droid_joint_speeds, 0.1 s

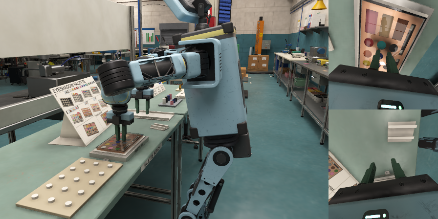R joints 101 13 -102 110 -95 77 9, 337 12 105, -1 3 -100, -100 1 1, 44. L joints 97 59 -110 126 73 -72 -20, 342 260 48, 1 -1 -100, -100 0 -1, 18. Torso joints 500. Base. Camera -156 1218 467, 28 -92 -26, -96 -29 0

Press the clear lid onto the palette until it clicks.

[0.01, 0.00, 0.00, -0.01, 0.01, 0.00, -0.01, 0.60, -0.03, -0.01, -0.01, -0.04, -0.03, 0.03, -0.01, 0.83, -0.002, 0.000, 0.000, 0.00]
